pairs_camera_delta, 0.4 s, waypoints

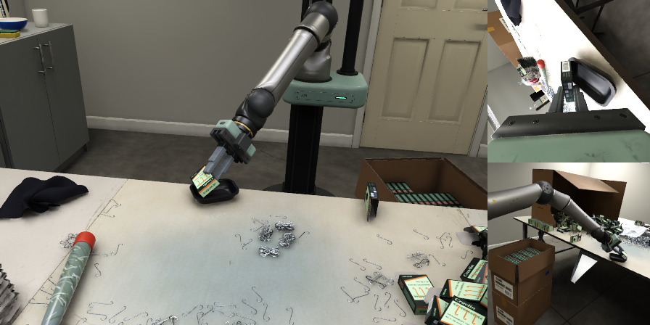R -73 25 983, -51 77 -38, 55 63 54, 18. Base. Camera 1269, 3 -90 -44

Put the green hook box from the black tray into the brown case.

position x=-5 y=-37 z=-2 rotation rx=+0.4 ry=+0.7 rz=+0.3 grip=-7 | base forward=+0 left=+1 turn_left=+0.0
